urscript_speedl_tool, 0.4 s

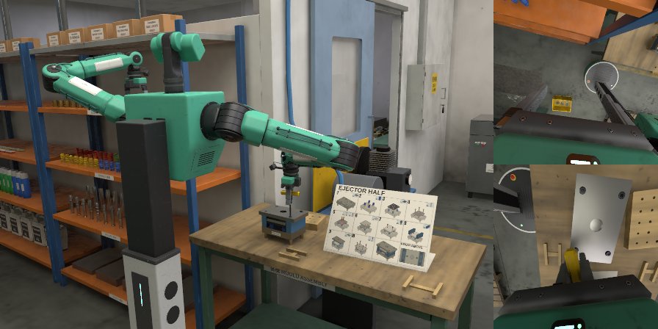R 167 568 1791, -6 100 3, 41 -1 91, 15. L -536 131 2058, 0 100 0, 82 0 -58, 110. Base. Camera 773, -1 22 98, 100 4 0

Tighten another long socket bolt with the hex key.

speedl(in_tool([-0.004, -0.009, 0.001, 0.14, 0.00, -2.15]), a=5) # right
rq_move(255) # right
speedl(in_tool([0.000, 0.000, 0.000, 0.00, 0.00, 0.00]), a=5) # left
rq_move(0) # left
set_base([0.000, 0.000, 0.000])
